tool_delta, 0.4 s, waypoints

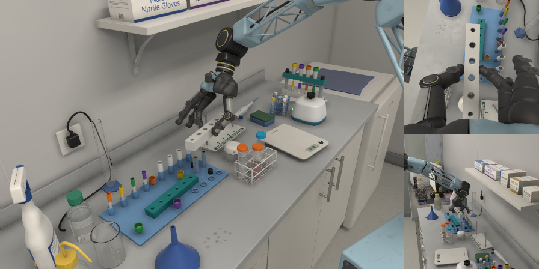R -5 502 926, -31 82 -47, -83 0 56, 26, tips 0 -26 176, 30 96 176, 0 24 178, -30 95 176. Base. Camera 1592, -3 50 87, 100 5 0

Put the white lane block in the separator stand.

R397571430501513498485t500513496i500500500m500478491r500500499 B500500500
